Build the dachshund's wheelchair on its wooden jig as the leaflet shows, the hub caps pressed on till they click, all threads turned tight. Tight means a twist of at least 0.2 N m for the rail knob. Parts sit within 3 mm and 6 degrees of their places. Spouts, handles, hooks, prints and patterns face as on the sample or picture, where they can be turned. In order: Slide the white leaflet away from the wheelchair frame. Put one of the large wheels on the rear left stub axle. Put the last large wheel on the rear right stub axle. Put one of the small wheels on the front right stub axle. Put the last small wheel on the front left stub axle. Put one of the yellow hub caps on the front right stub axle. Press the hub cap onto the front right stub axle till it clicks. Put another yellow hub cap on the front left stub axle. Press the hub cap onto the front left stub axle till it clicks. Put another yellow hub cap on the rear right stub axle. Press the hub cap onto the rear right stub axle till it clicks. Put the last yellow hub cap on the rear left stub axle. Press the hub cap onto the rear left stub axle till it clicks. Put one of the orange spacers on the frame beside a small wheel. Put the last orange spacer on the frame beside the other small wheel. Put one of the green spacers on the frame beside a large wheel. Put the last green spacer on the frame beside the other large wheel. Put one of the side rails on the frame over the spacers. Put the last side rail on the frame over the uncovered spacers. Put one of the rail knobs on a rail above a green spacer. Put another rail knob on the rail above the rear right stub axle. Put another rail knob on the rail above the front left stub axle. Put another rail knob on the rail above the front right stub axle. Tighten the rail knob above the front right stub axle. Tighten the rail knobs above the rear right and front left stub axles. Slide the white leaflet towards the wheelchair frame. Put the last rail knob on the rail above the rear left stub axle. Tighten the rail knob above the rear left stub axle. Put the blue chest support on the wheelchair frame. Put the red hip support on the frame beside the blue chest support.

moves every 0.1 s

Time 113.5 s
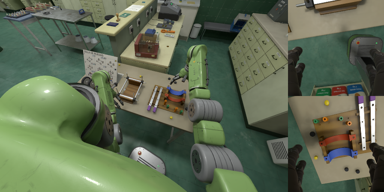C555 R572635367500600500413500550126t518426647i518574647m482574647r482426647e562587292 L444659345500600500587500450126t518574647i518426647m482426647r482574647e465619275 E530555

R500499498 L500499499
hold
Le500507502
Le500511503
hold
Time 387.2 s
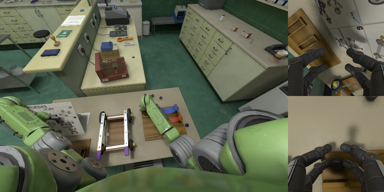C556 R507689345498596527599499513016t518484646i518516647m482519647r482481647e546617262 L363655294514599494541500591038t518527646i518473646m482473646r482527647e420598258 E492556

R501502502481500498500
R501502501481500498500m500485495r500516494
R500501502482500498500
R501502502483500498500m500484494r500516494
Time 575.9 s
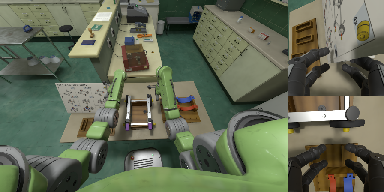C556 R532659355501600501498499600037t518474646i518526647m482526647r482474647e545624283 L427671360445582482514530594026t519521646i518479647m482479647r482521646e457616294 E492556

L487505497
L491502498
L496500499
hold
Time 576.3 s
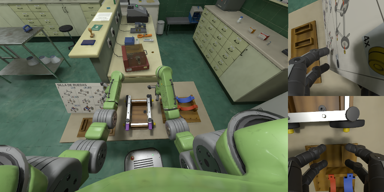C556 R532659355501600501498499600037t518474646i518526647m482526647r482474647e545624283 L423672359445582482514530594026t519521646i518479647m482479647r482521646e455617293 E492556

hold
Lt500498500i500503500m500503500r500498500
Lt500495500i500505500m500505500r500495500
Li500505500
Lt500495500i500505500m500505500r500495500
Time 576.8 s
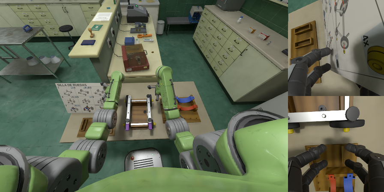C556 R532659355501600501498499600037t518474646i518526647m482526647r482474647e545624283 L423672359445582482514530594018t519517646i518483647m482483647r482517646e455617293 E492556

Lt500495500i500505500m500505500r500495500
Lt500495500i500505500m500505500r500495500
Lt500495500i500505500m500505500r500495500
Lt500495500i500505500m500505500r500495500
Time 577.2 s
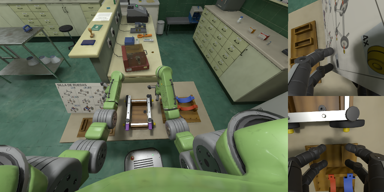C556 R532659355501600501498499600037t518474646i518526647m482526647r482474647e545624283 L423672359445582482514530594007t519511646i518488647m482488647r482512647e455617293 E492556

Lt500495500i500505500m500505500r500495500
Lt500495500i500506500m500505500r500495500
Lt500499500i500502499m500502499r500499500
Lt500496498i500508496m500508496r500493497
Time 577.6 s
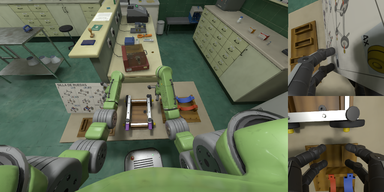C556 R532659355501600501498499600037t518474646i518526647m482526647r482474647e545624284 L423672359445582482514530594001t519508647i518491648m482491647r482508647e455617293 E492556

L499500499t500492495i500514492m500514493r500487493
Lt500489494i500518491m500517492r500484492
Li500517492
L500499499i500516492
Lm500515493
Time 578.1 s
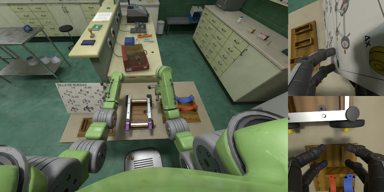C556 R532659355501600501498499600037t518474646i518526647m482526647r482474647e545624283 L423672359445582482514530594000t519507646i518493646m482493646r482507646e455617293 E492556

L501499499
L507499499i500515493
L514499499500499500500
L520499499
